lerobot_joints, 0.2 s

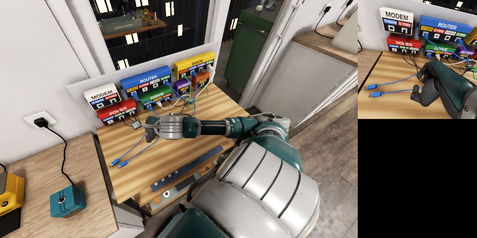R joints -1 59 -23 134 18 -70 94, 440 -204 129, 22 36 -90, 84 -54 -1, 10, tips 18 29 106, 18 65 108, 7 44 74, -10 40 66, -21 39 59. Torso joints 757. Base. Head -46 52. Camera 104 -59 672, 43 -44 -79, -72 -70 0
{"j1.pos": -0.7, "j2.pos": 59.2, "j3.pos": -22.5, "j4.pos": 134.4, "j5.pos": 17.8, "j6.pos": -70.2, "j7.pos": 94.1, "grip.pos": 11, "thumb_x.pos": 17.6, "thumb_y.pos": 29.1, "thumb_z.pos": 106.3, "index_x.pos": 17.7, "index_y.pos": 65.1, "index_z.pos": 107.9, "middle_x.pos": 6.6, "middle_y.pos": 43.8, "middle_z.pos": 73.8, "ring_x.pos": -10.0, "ring_y.pos": 40.1, "ring_z.pos": 65.7, "little_x.pos": -21.5, "little_y.pos": 39.4, "little_z.pos": 59.4, "t1.pos": 757.1, "forward.pos": 0.0, "left.pos": 0.0, "turn_left.pos": 0.0, "pan.pos": -45.8, "tilt.pos": 51.6}

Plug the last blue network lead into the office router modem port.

{"j1.pos": 1.7, "j2.pos": 55.7, "j3.pos": -27.4, "j4.pos": 130.4, "j5.pos": 18.1, "j6.pos": -62.4, "j7.pos": 87.0, "grip.pos": 11, "thumb_x.pos": 17.6, "thumb_y.pos": 29.1, "thumb_z.pos": 106.3, "index_x.pos": 17.9, "index_y.pos": 65.2, "index_z.pos": 107.7, "middle_x.pos": 6.6, "middle_y.pos": 43.8, "middle_z.pos": 73.9, "ring_x.pos": -10.1, "ring_y.pos": 40.1, "ring_z.pos": 65.8, "little_x.pos": -21.3, "little_y.pos": 39.4, "little_z.pos": 59.5, "t1.pos": 757.1, "forward.pos": 0.1, "left.pos": 0.0, "turn_left.pos": 0.0, "pan.pos": -45.8, "tilt.pos": 51.6}
